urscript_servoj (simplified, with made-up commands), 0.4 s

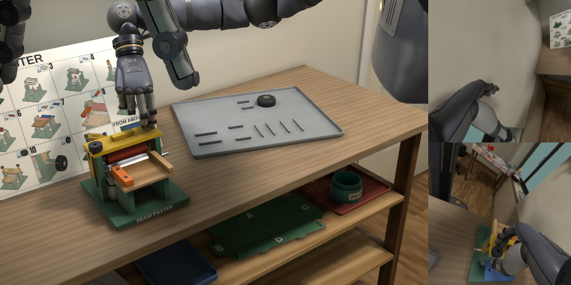R joints 53 30 -47 61 90 -93 -90, 560 -201 151, 0 0 -100, -35 94 0, 29, tips 15 25 124, 24 69 126, 7 68 125, -10 40 66, -21 39 59. L joints 10 83 36 112 87 -101 18, 397 463 515, 0 0 -100, -100 0 0, 96, tips 15 12 123, 21 -106 124, 4 -106 125, -13 -107 122, -28 -104 102. Torso joints 811. Base. Camera 282 738 619, 12 -87 -48, -99 -12 -4
right: servoj([0.9290, 0.5250, -0.8274, 1.0725, 1.5648, -1.6196, -1.5759])
right: rq_move(177)
right: set_thumb([0.015, 0.025, 0.124])
right: set_index([0.024, 0.069, 0.126])
right: set_middle([0.007, 0.068, 0.125])
right: set_ring([-0.010, 0.040, 0.066])
right: set_little([-0.021, 0.039, 0.059])
left: servoj([0.1819, 1.4446, 0.6283, 1.9554, 1.5258, -1.7622, 0.3144])
left: rq_move(0)
left: set_thumb([0.015, 0.012, 0.123])
left: set_index([0.021, -0.106, 0.124])
left: set_middle([0.004, -0.106, 0.125])
left: set_ring([-0.013, -0.107, 0.122])
left: set_little([-0.028, -0.104, 0.102])
set_torso([0.811])
set_base([0.000, 0.000, 0.0000])

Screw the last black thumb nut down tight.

right: servoj([0.9061, 0.5450, -0.8091, 1.1104, 1.5615, -1.5804, -1.5068])
right: rq_move(236)
right: set_thumb([0.015, 0.030, 0.124])
right: set_index([0.024, 0.059, 0.125])
right: set_middle([0.007, 0.061, 0.125])
left: servoj([0.1825, 1.4452, 0.6289, 1.9572, 1.5266, -1.7631, 0.3163])
set_base([0.000, 0.000, 0.0001])
